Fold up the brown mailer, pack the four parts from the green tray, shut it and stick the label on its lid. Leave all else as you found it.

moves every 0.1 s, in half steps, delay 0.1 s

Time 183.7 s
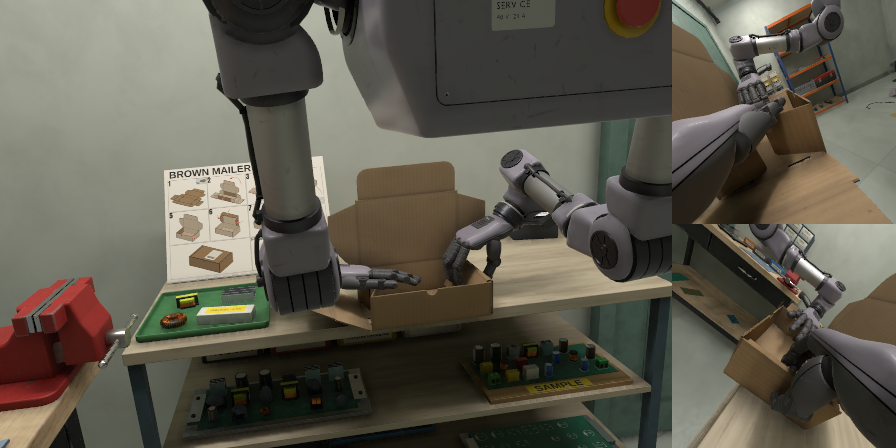C515 R559599483485599497403485482029t515528623i523571624m505574624r487572622l467573609e593559412 L510606471544589484410541483029t556396574i530357597m505347602r480356597l456378586e483557401

R502530498504498476500t499501500m500498500r500496500l501496500 Ll500499500
R506516501t499500500i500497500r500496500l501496500 Lt499500500l500499500
R506506501500496500500t500506499i500494500m500497500
R510502502499496508500t502515496i499489498m500495499r500498500 Ll501500500
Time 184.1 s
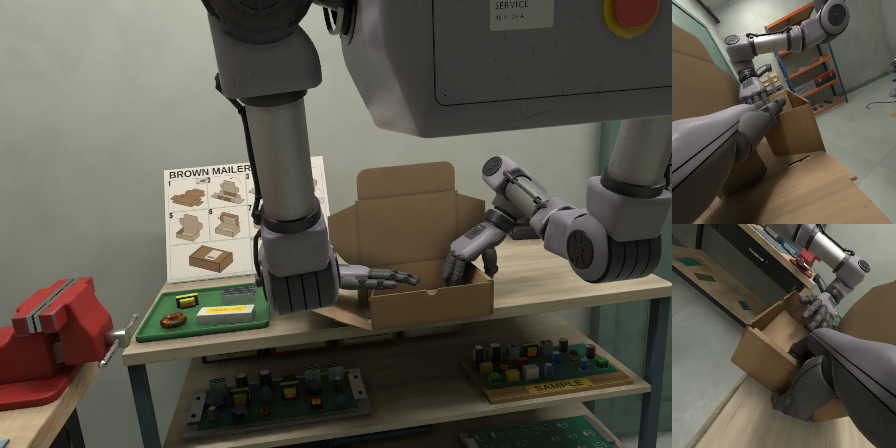C515 R559602483495600499402494481027t514529623i523571625m505572624r487569622l467569609e588558412 L510606471544589484410541483029t556396575i530357597m505347602r480356597l456377585e483557401

R512502502498498514500t502516495 Lt499500500
R512500502495498519500t502516495i499485496m500494499r500496499l501497500
R514500502495498521500t502516495i499483496r500495499 Lt501500500l500499499
R516498503496500524500t502516495i499482496m500493499r500495498 Lt502500500
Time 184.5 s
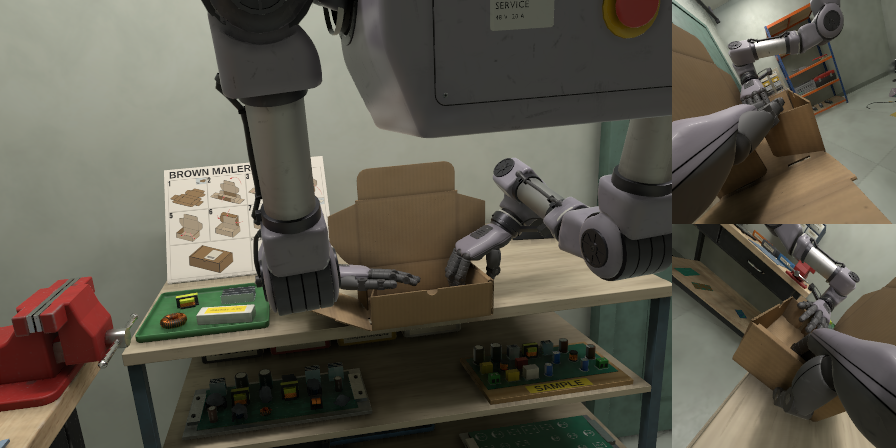C515 R560603483484599496404483479020t515535622i523570625m505570624r487568622l468567609e594558413 L510606471544589484410541483029t554396574i530357597m505347602r480356597l456379587e483557401

R514498502496500524500t502516494i499482495m500493498r500495499l500498500
R514498502494500525500t503516494i499483495m500493498r500496499l501498500 Ll500499498
R514498504494500525500t503516494i499482494m500493498r500496499l501497500 Ll500499498
R514498502494500525500t503517493r500496499l500498500 Lt501500500l500499499
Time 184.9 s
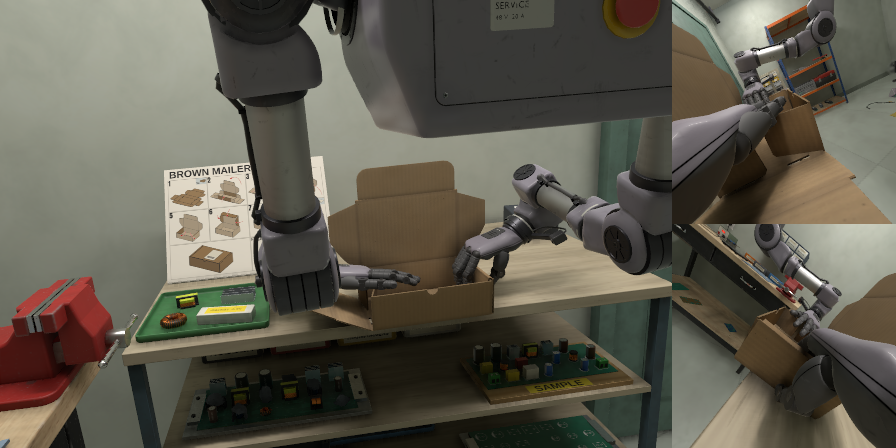C515 R562603483468595493408467480010t514539621i522564625m505564624r488563621l468565609e603557415 L510606471544589484410541483029t556396574i530357597m505347602r480356597l456378586e483557401

R510498502505502521500t504521491i499484495r500498500 Lt501500500l500499498
R507496497528504504500t504524489 Ll500499497
R504496490546506491500t504525488l500498500 Lt498500501l500499497
R498498488555506486500 Lt500501501l501500499
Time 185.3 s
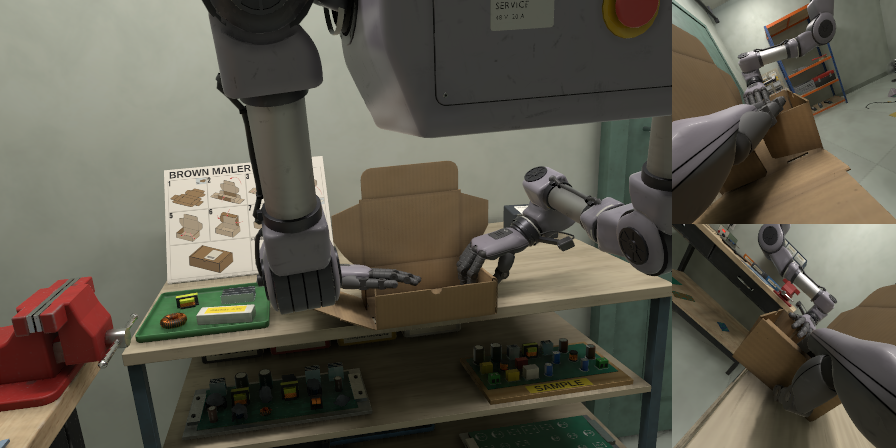C515 R563602484465594504409467477009t516538622i522562625m505562624r488562621l468563609e607557413 L510606471543589484410541483029t556396574i530357597m505347602r480356597l456378584e483556401

R495498491559506483500t502526487i499481493m500494498r500497499l500498500 Lt500500501l501502501
R493498491560506481500 Ll501502502
R493498491552504482500t502526487i499482493m500494498l500498500 Ll501501501
R497498495530502491500t503527487i499482493r500498500l500498500 Lt501500500
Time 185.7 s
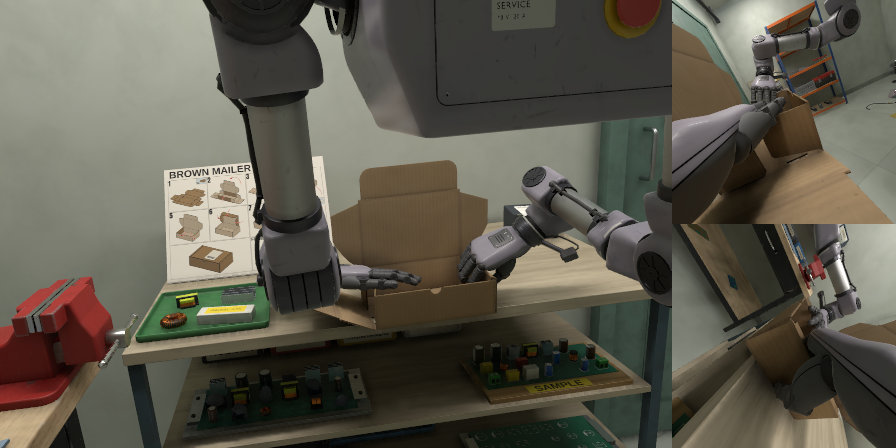C515 R563602484479588542404490472004t515541621i522559624m505560623r488560620l469562609e602561395 L510606471544588484411541483029t555396575i530357597m505347602r480356597l456379584e483556401

Rm500495499
Rt503528486i499482493l500498500
Rt503529485i498480492m500494498r500498500 Lt498499500l501500501
Lt497499500
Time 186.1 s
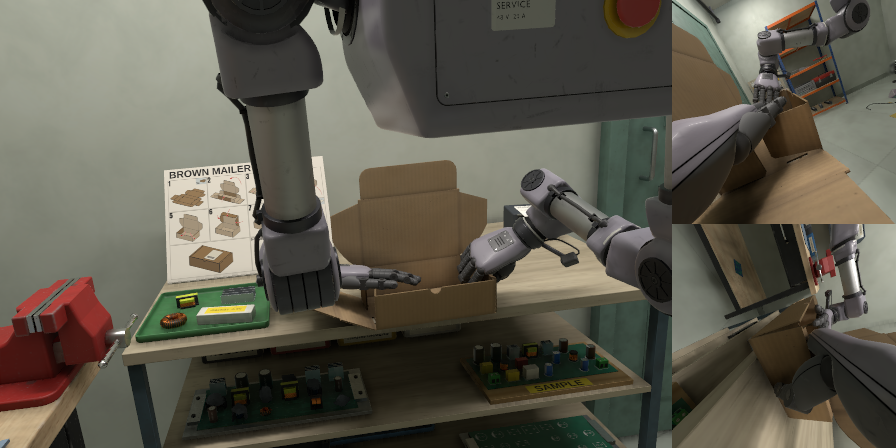C515 R563602484481585549404495472003t515541622i522559624m505559624r488559621l469559609e600561390 L510606471544588484411541483030t557397575i530357597m505347602r480356597l456379584e483556401

R498502498510500500500t502527487i499482493l500498500 Lt497499500
R499506496524500502500t502525487m500495498r500497499 Lt499500499l501500501
R499512492532500503500t502525488i499483494 Lt502501499l501501502
R501512494536500506500t501525488l500498500
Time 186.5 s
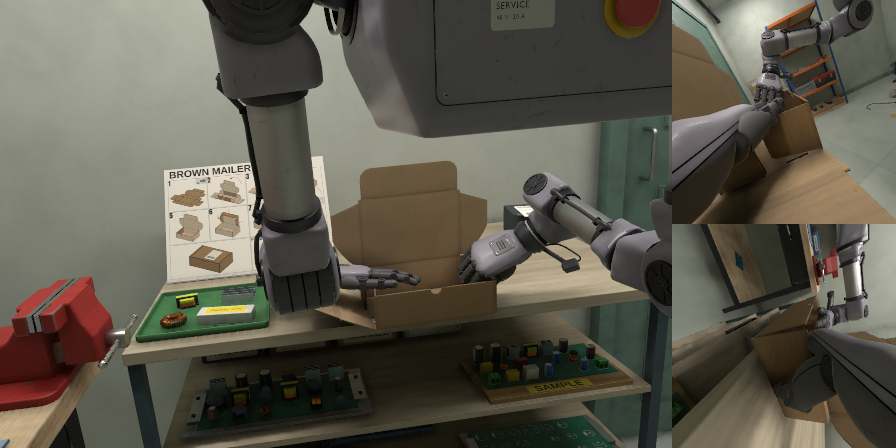C515 R563602484480580557404496472003t515540622i522559625m505559624r488558621l470558609e600561387 L510606471544588484411541483028t553395574i530357597m505347602r480356597l456379585e483556401

R499514494528500502500t501524488 Lt501500500l501500502
R501516494520498501500t502524488 Lt501500500l501500501
Lt500500501l500499499
Ri499484493l500497499 Ll501500500
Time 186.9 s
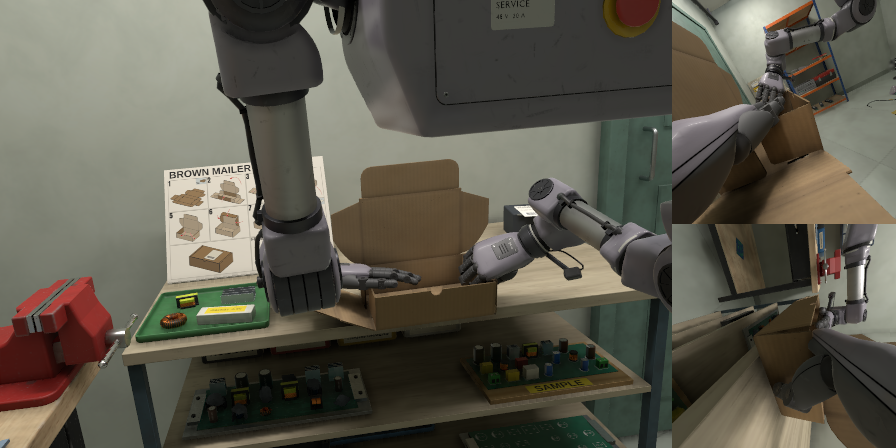C515 R563601484480574564404497472003t517541622i522559625m505559624r488558621l470557610e601560382 L510605471543589486410541484029t556396574i530357597m505347602r480356597l456379587e483557400

Lt499500500l500499499
Ll500499499
Rl500498500 Ll500499499
R501516494516498503500i499484494 L499506494t501500500
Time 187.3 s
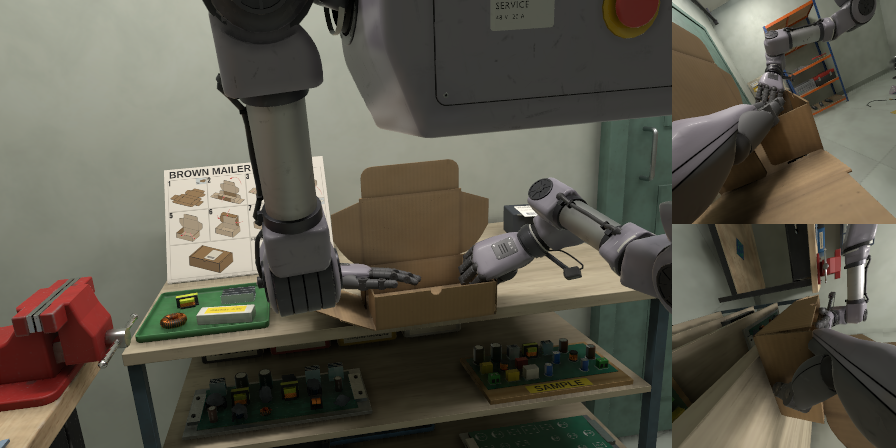C515 R563601484480574564404498473003t517541622i522559625m505559624r488558621l470557609e601560382 L510606471543589486410541484029t555396574i530357597m505347602r480356597l456377585e484557400

L497498493
R499516496512496502500 L487490492494498499500l501499500
R498514498502496500500 L471482489502496500500l501500500
R498510498494498499500 L442474483512494502500l501499499
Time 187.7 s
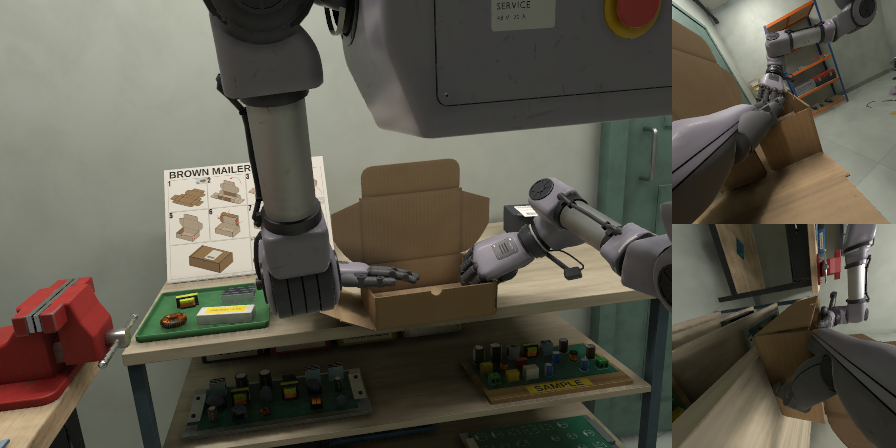C515 R563601484480574564404498472003t517541622i522559625m505559624r488558621l470557610e601560382 L509604470543589486410541483029t556396574i530357597m505347602r480356597l455376584e483557400

R500508498490498498500 L409468473520492503500l500499499
R498506498494500499500 L391462474517494507500l500499499
R498504498498500500500 L389456486508500511500l500499499
L391454499504502513500
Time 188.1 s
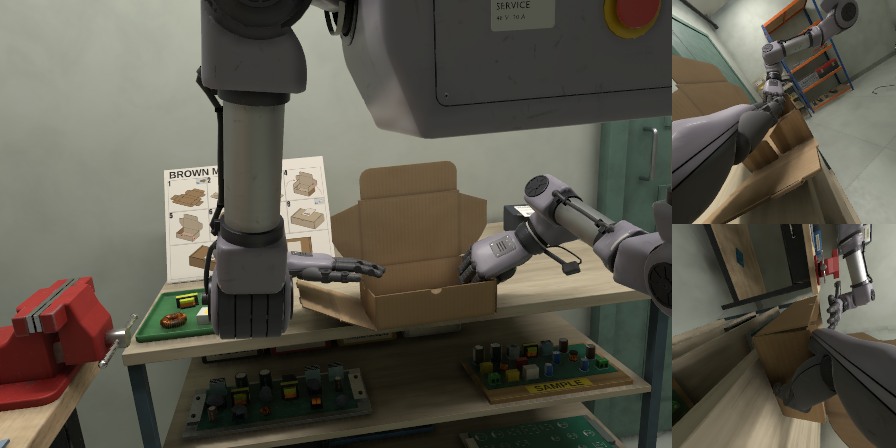C515 R563602484480579558404497472003t517540622i522559625m505559624r488558621l470557610e600561385 L490597466540592499409539484029t556396574i530357597m505347602r480356597l455377584e469559389

L386452504504502515500
L388454502504502515500
L390454503504502515500
L389454500503502517500
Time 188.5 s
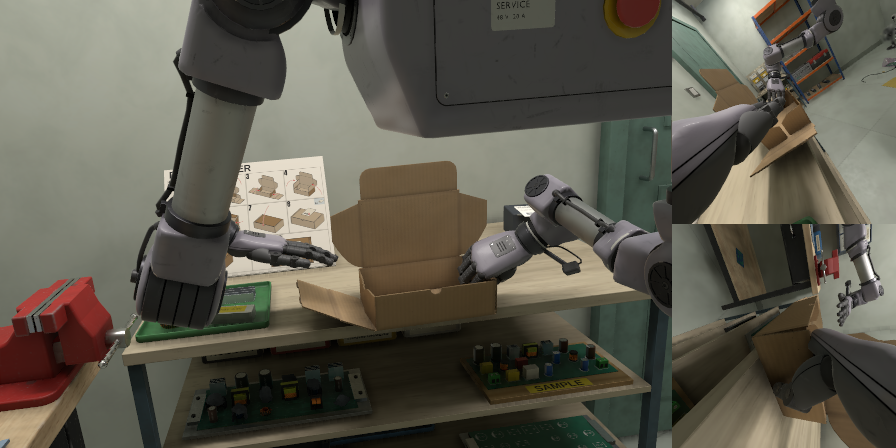C515 R563602484480579558404497472003t517541622i522559625m505559624r488558621l470557610e600561385 L466587467530596501405529487029t556396574i530357597m505347602r480356597l455376584e449553389

L391456501503502517500
L417466501502500512500
L461484502
hold
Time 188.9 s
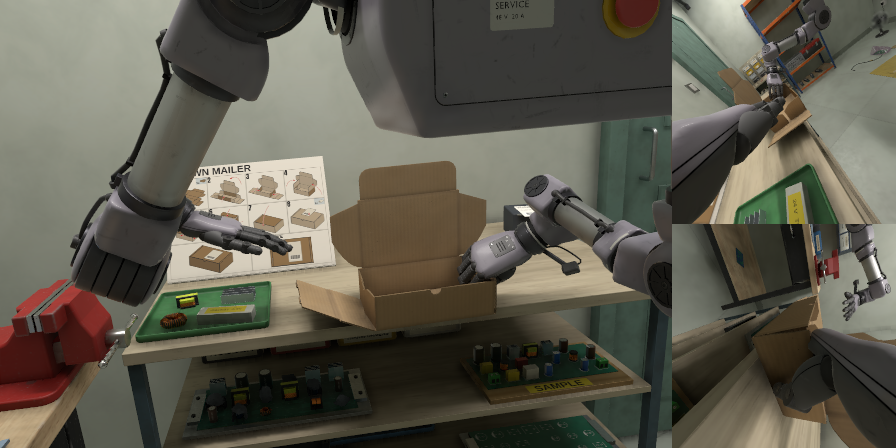C515 R563602484480579558404497472003t517540622i522559625m505559624r488558621l470557610e600561385 L446579467520598503403520488029t556396574i530357597m505347602r480356597l455376584e433544389

hold
hold
Lt504503502i500502502m500500501
Lt519521513i499508510m500507508r500502503
Lt521549531i497523520m500519515r501511510l501504505
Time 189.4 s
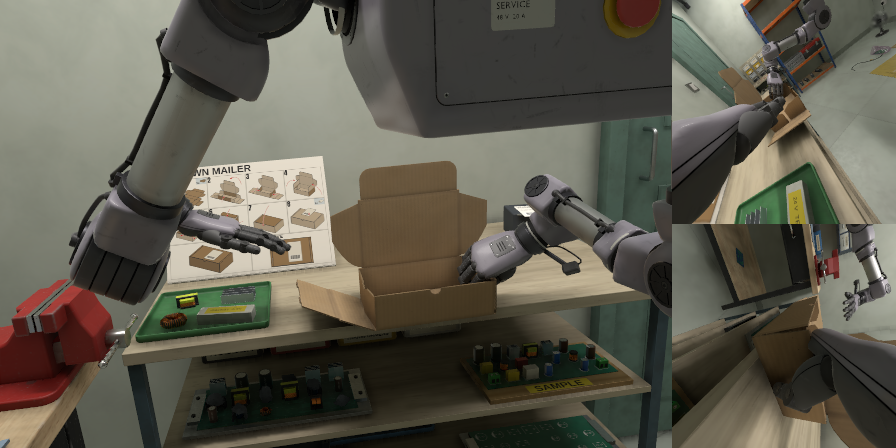C515 R563602484480579558404497472003t517541622i522559625m505559624r488558621l470557610e600561385 L446579468520598503403520488030t556396574i530358598m505347602r480356597l455376584e433543389

Lt498577544i496533523m500535520r502519516l503512512
Lt454591539i497525516m500535515r503528519l503514514
Lt441572520m500524508r502523513l503514512
Lt459540504i499507503m500514503r502515507l502509507
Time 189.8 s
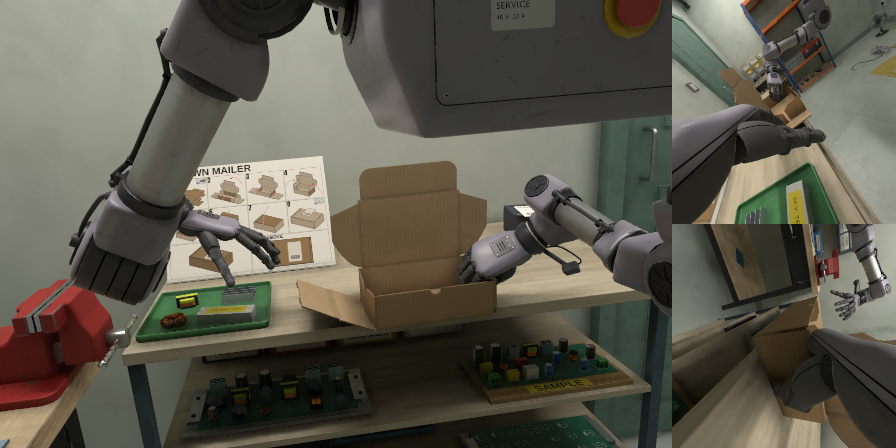C515 R563602484480579558404497472003t517541622i522559625m505559624r488558621l470557610e600561385 L446579468520598503403520488082t549484625i526389622m505384624r482379616l458388596e433543389

Lt480518497r501510503
Lt492507498l501504503
hold
hold
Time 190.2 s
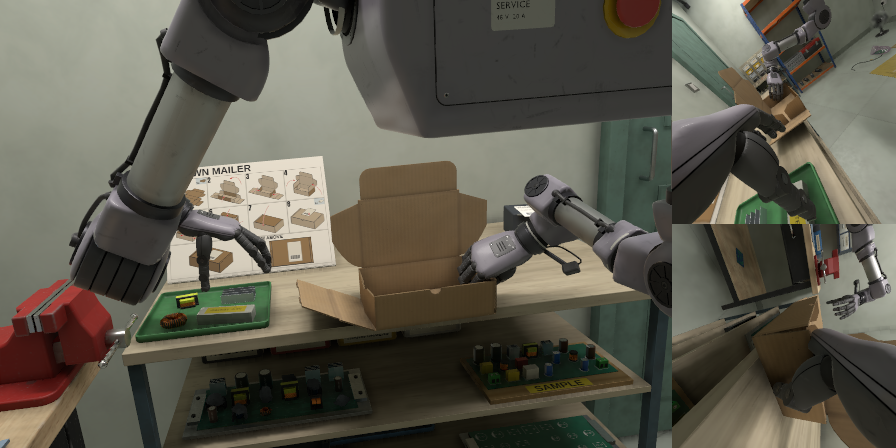C515 R563602484480579558404497472003t517541622i522559625m505559624r488558621l470557610e600561385 L446579468520598503403520488096t518511623i526394624m505393625r484392621l460396602e433543389

L500502498i500501501m500501500r500502500
R488504502t502521490i499485494r500499500l500499499 L500510498t499496501i499508501m500504500r500505500l500502501
R475504506t502520491i499486494m500496498 L500520500500500502500t499493502i499511501m500508500r501508500l501504502
R455504513502498502500t502519492i499487495 L500524500499500504500t500490501i499513500m500510499r501510500l501506503
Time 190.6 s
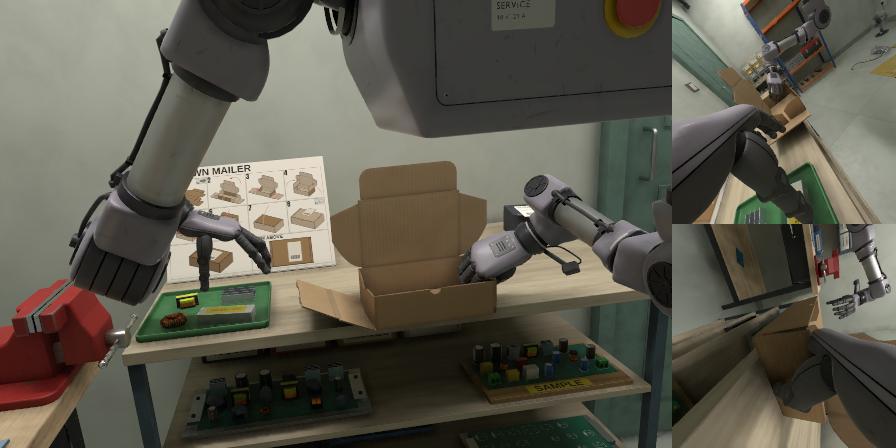C515 R562602484480579558404497472003t517540622i522559625m505559624r488558621l470557610e599561385 L446579467520598503403520488096t515512623i526397625m505395625r484395621l461399604e433543389

R447504516502496500500t502518492m500497499l500499500 L500524500t500489501i499511500m500511500r501510500l502507503
R449504514i499488496l500499500 L500524500499500504500t500489500i500505500m500511500r501510500l502508503
R460504510502498500500l500499500 L498524500t500490499i500505500m500506500r501506500l502509502
R479506503512500502500t502517493 L500522498500500502500t500497500m500505500r501506500
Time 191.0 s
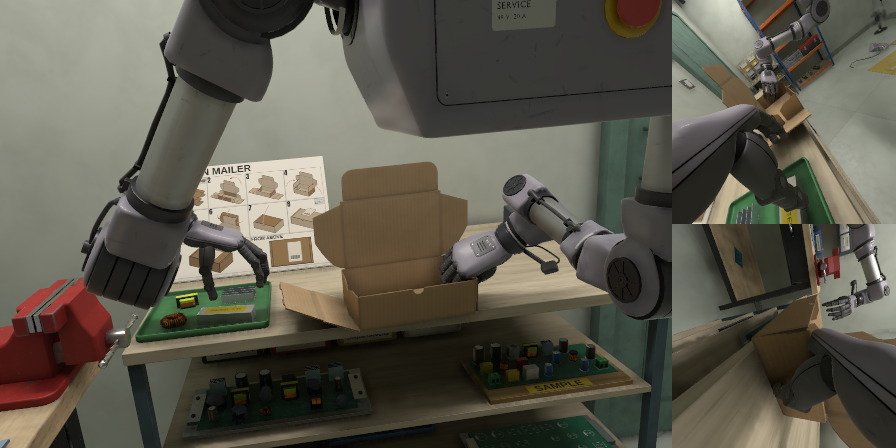C515 R553602486479579558405497470004t517540623i522559625m505559624r488558621l470558609e588561389 L446585468518598502402518488074t515499625i524412625m505408625r485408621l463408608e436545390

R492510499522500503500 L500524498499500504500t500497500m500504500
R499512496518500503500 L500524498t500497500i500502500m500502500
L500524500t500489500i500505500m500502500
L500524500500502502500t500499500i500500501
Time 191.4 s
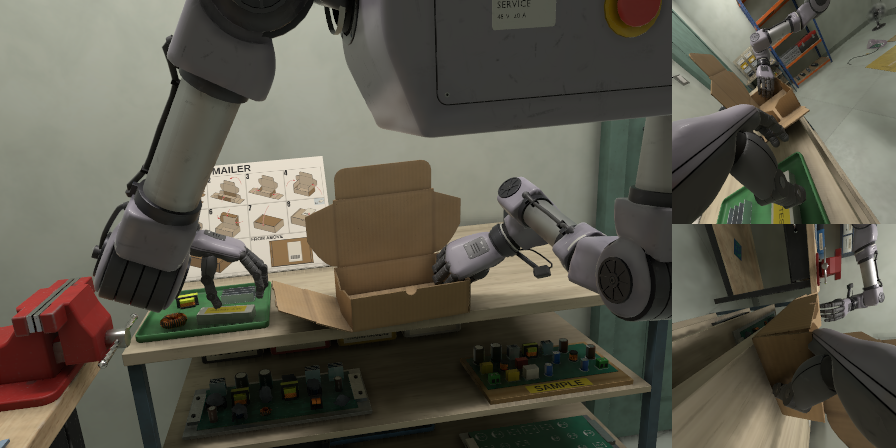C515 R550601487477574563405497469004t517540623i521559625m505559624r488558621l470558609e586561387 L446589467516599502402516487065t515493625i524415625m505413625r486413621l464415609e438547390

Rt500513495i499491497m500498499 L498522498499500504500i500499500
Rt500504499i500497499m500499500r500499500l500499500 L498514498
Rt500499500i500501500m500501500r500501500l500501500 L500504498500500502500
hold
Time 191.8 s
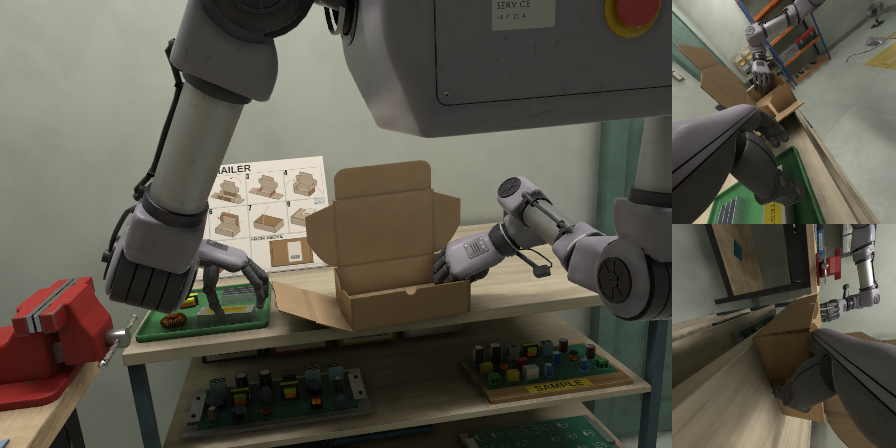C515 R550601487478575563405497469005t517539623i521559625m505559624r488558621l470558610e586561387 L446594467514599502402514487062t515491625i524415625m505414625r486414621l464415609e440548391

Ri500501500m500501500r500502500l500502500
Rt500499500i500501500m500501500
Rt500498500i500502500m500503500r500503500l499503500
Rm500502500
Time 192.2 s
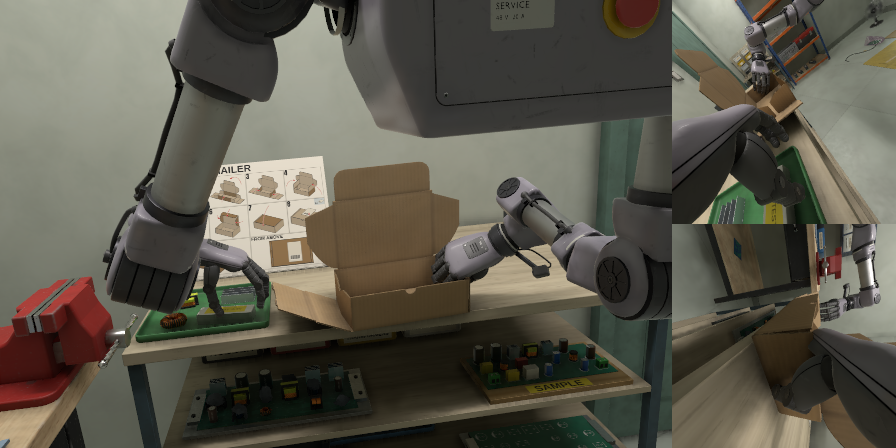C515 R550601488478574563405497469008t517537623i522561625m505560625r488560621l469559610e586561387 L446594468514599502402514488063t515492625i524415625m505414625r486414621l464415609e441548391

Rm500501500
Rt499497500i500501500r500501500l499503500
Rt499496501
Rm500501501r500501500
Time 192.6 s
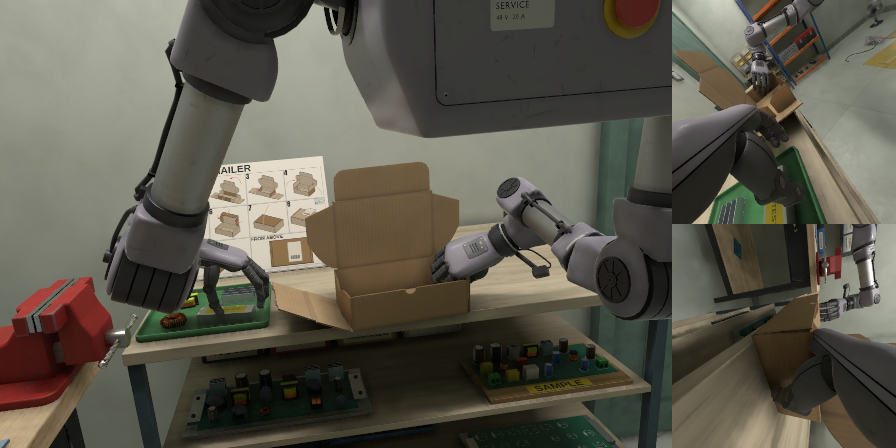C515 R550601488477574564405497469013t517535623i522563625m505562624r488563621l469563610e586561387 L446594468514599502402514488063t515492625i524415625m505414625r486414621l464415609e441548391

Rt499498501i500498500m500500501r500499500l501497500
Rt499503501i499495500m500496501r500496500l501494500
Rt499504500i499495500m500495500
Rt499505500i499494500m500494500r500496500l501494500
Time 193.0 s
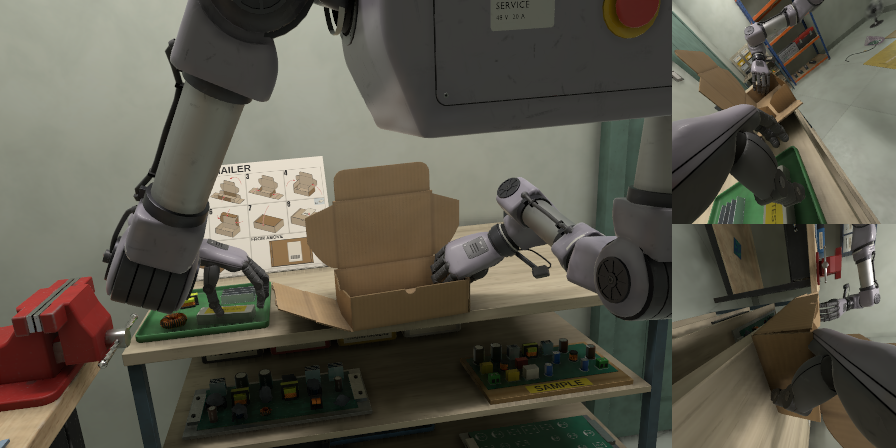C515 R550601488477574564405497469012t515533625i522560626m505561626r488561621l469560610e586561387 L446594468514599502402514488063t515492625i524415625m505414625r486414621l464415609e441548391

Rt500505500i500499500m500494500r500496500l501494500
Rt500504500m500497500r500496500l501494500
Rt501505498i500495498r501494500
Rt501513495i499490497m500497497r501494500
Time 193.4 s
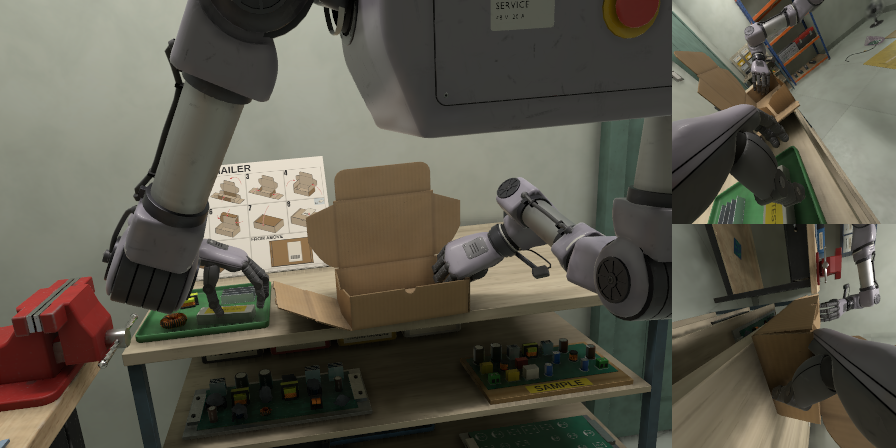C515 R550601488477574564405497469007t515536625i521559626m505557626r488556621l470555610e586561387 L446594468514599502402514488063t515492625i524415625m505414625r486414621l464415609e441548391

Rt502521491i499487495m500494496r500498499
Rt503523491r500497499
R501514494506500501500t503523491i499488496m500495498r500496498l500497499
Rr500497499
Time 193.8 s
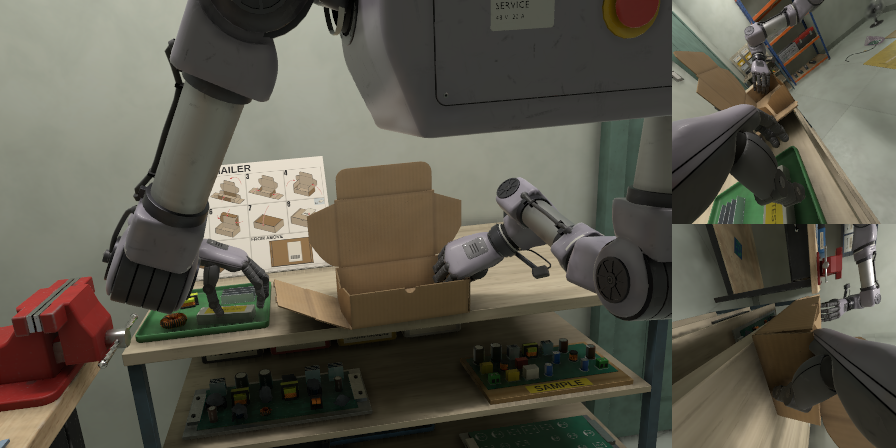C515 R550601488478574564405498469004t515537624i521556625m505556625r489554622l471554610e585561387 L446594468514599502402514488063t515492625i524415625m505414625r486414621l464415609e441548391

hold
Rl500498499
hold
L502494498502500500500
L513460506508500499500
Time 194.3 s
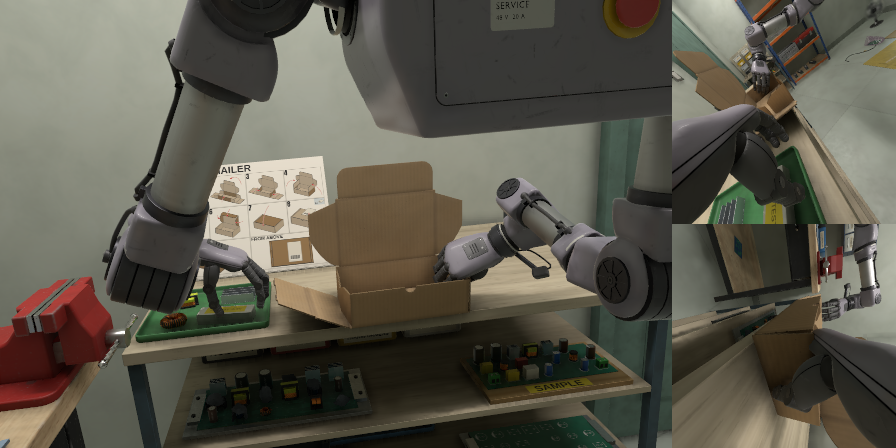C515 R550601488478573564405498470004t515537624i521556626m505555625r489554622l471553609e585561387 L446594468514599502402514488063t515492625i524415625m505414625r486414621l464415609e441548391

L530426513516500499500
L556428517524504500500
L583456515528510502500
L608478519528512504500
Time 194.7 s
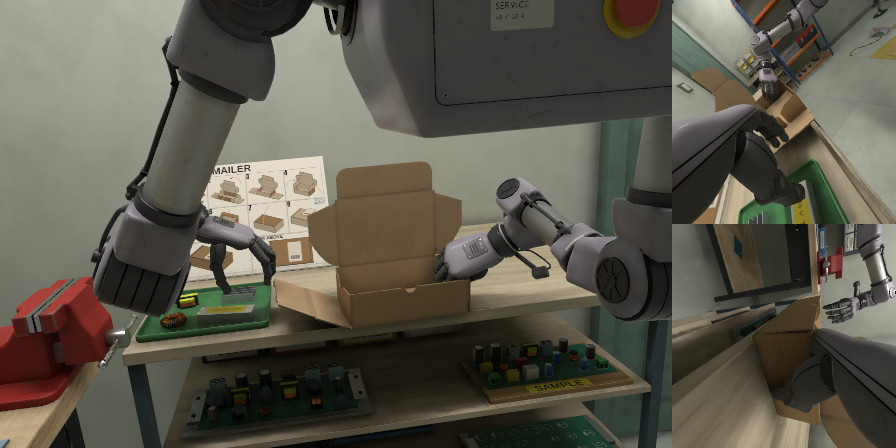C515 R550601488478573564405498470004t515536624i521556626m505555625r489554622l471553609e585561387 L452582471514598512402515490063t515492625i524415625m505414625r486414621l464415609e439548388

L626486524528512504500
L628500524522508503500
Ri499488495m500496499r500496498l499499500 L628512523514506502500
L610530520506504501500
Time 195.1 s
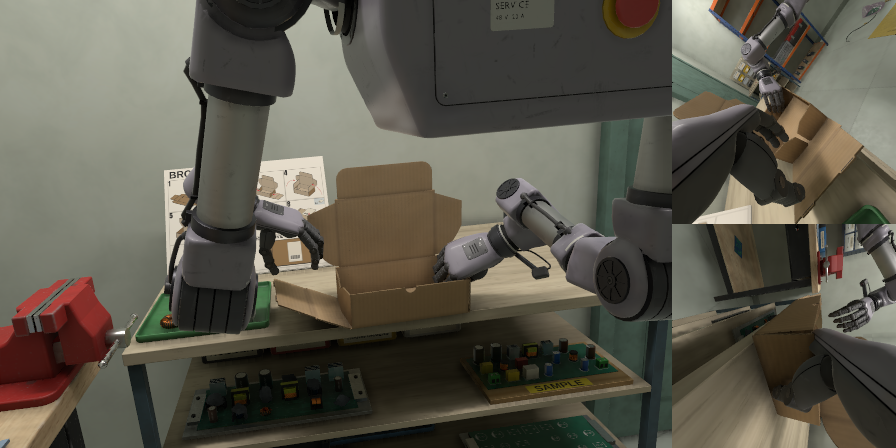C515 R550601488478573564405498470004t515537624i521556626m505555625r489554622l471553609e585561387 L479579477512594531401512501063t515492625i524415625m505414625r486414621l464415609e471558391

Rl499498500 L588546518
L554568517500500500500
Rr500497499l499497499 L528578517
Rl499498499 L510566516
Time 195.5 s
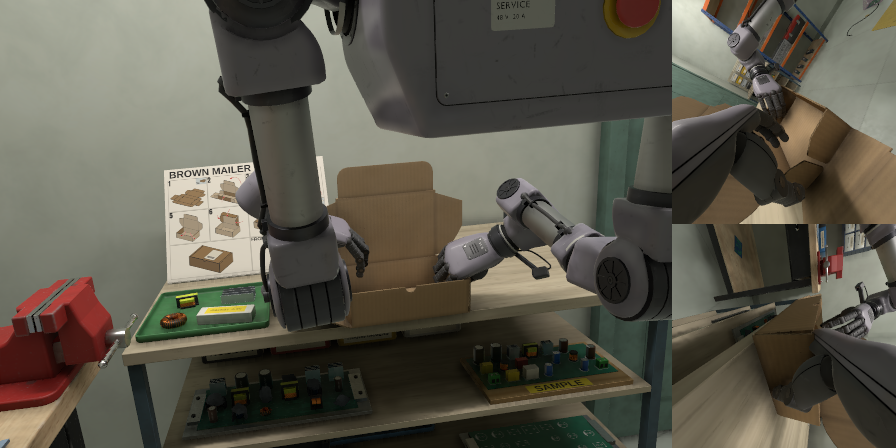C515 R550601488478573564405498470004t515537624i521556626m505555625r489554621l471553610e585561387 L495588481512594532401512503063t515492625i524415625m505414625r486414621l464415609e487559394

Rm500497498l499498499 L502540514
Rl499498500 L496518512
Rr500496498l499499500 L497506508
Rl499498499 L499502508
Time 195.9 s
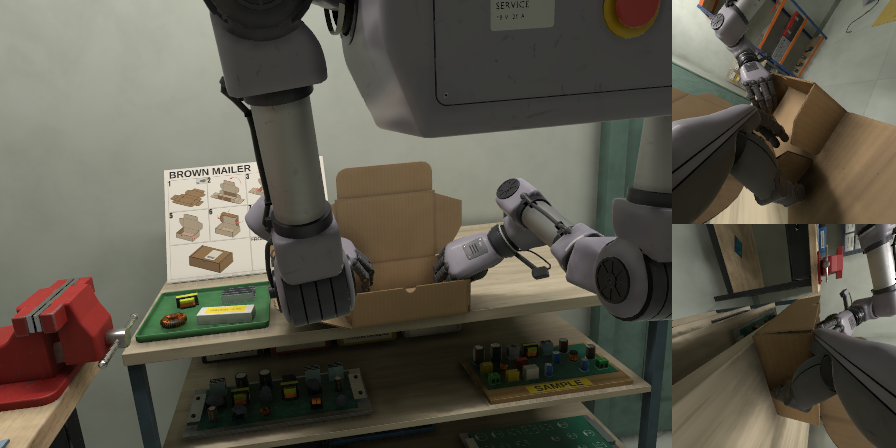C515 R550601488478573564405498470004t515536624i521556625m505555625r489554622l471553609e585561387 L496597484512594532401512503063t515492625i524415625m505414625r486414621l464415609e487558396

Rm500497499l499497499 L499500504
Rl499498499 L502494490l500501501
Rl499499500 L502480476
Rl498499500 L497448469l500500501
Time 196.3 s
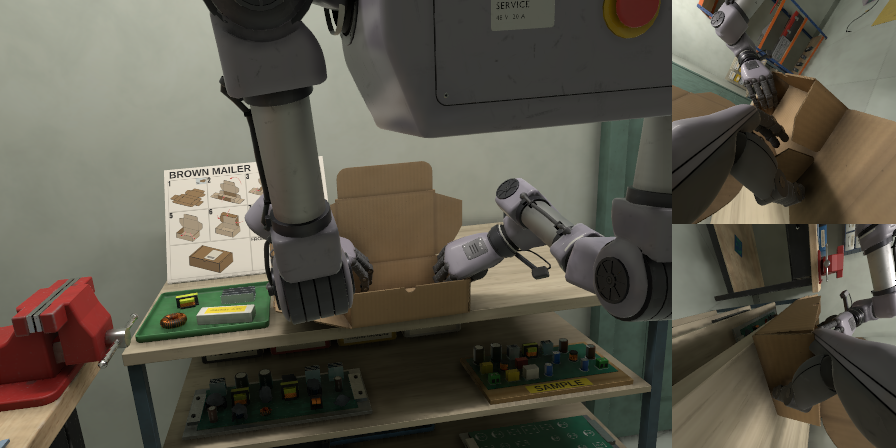C515 R550601488479573565405498470004t515536624i521556625m505555625r489554621l471553609e585561386 L496597485512594532401512503063t515492625i524415625m505414625r486414621l464414609e487558397

Rl498499500 L482418473l500499500
Rl498499500 L451418476
Rl498498500 L423440477l500498499
Rl498498500 L397464475494498499500l500500499
